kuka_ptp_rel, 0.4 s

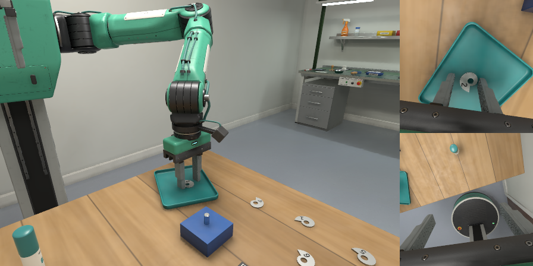R joints 106 16 -87 87 -75 98 -107, 578 5 316, 0 0 -100, 0 -100 0, 110. L joints 99 50 -124 93 94 -63 50, 611 349 17, 1 1 -100, 17 -99 -1, 40. Torso joints 623. Camera 1067 82 346, -78 51 -36, 55 83 0

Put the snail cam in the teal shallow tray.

L: PTP_REL {A1 5.81, A2 1.23, A3 0.03, A4 2.27, A5 3.17, A6 -4.43, A7 -0.54}
L: GRIP(85.2)
